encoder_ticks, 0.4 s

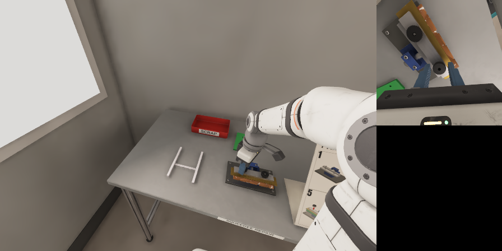R joints -6 3 125 0 52 127, 429 38 90, -1 0 -100, -85 52 1, 37. Torso joints 395. Camera 8 170 590, 78 18 -60, 23 -97 0
1981,2082,3472,2049,2642,3496,37,395

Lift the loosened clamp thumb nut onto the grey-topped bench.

1980,2081,3472,2049,2642,3431,18,395
